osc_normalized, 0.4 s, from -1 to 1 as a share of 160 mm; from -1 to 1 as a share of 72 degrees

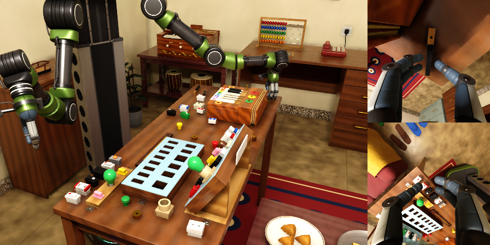R 423 -519 1017, -1 0 -100, -99 17 1, 24, tips 0 -21 145, 12 20 147, -12 20 147. L 450 726 836, -1 0 -100, -84 54 1, 23, tips 0 21 145, 12 -19 146, -12 -20 146. Base. Camera 1355 -752 1511, -66 60 -45, 67 74 0

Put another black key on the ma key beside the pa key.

[0.000, 0.000, 0.000, 0.000, 0.000, 0.000, 0.61, 0.000, 0.000, 0.000, 0.000, 0.000, 0.000, 0.000, 0.000, 0.000, -0.002, 0.002, -0.007, 0.000, 0.000, 0.000, 0.66, 0.000, -0.013, 0.000, 0.000, 0.013, 0.000, 0.000, 0.016, 0.000, 0.000, 0.000, 0.000]
